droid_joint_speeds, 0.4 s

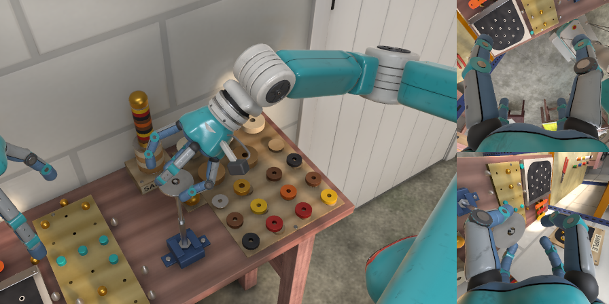R joints 61 33 -43 108 63 -64 55, 493 18 227, 35 70 -62, 82 9 57, 55, tips 0 -44 123, 24 0 120, 0 24 120, -45 0 123. L joints 118 58 -93 76 -60 98 -50, 507 249 374, 0 0 -100, 0 -100 0, 126, tips 0 73 123, 73 0 123, 0 -73 123, -73 0 123. Torso joints 441. Camera 109 336 819, 42 -52 -74, -79 -61 -2

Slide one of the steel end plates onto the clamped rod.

[-0.24, -0.05, -0.13, -0.06, -0.19, 0.20, -0.11, 0.50, 0.000, -0.015, 0.002, 0.018, 0.000, 0.003, 0.000, 0.018, 0.003, -0.021, 0.002, 0.005, 0.00, 0.00, 0.00, 0.00, 0.00, 0.00, 0.00, 0.00, 0.000, 0.000, 0.000, 0.000, 0.000, 0.000, 0.000, 0.000, 0.000, 0.000, 0.000, 0.000, 0.000]
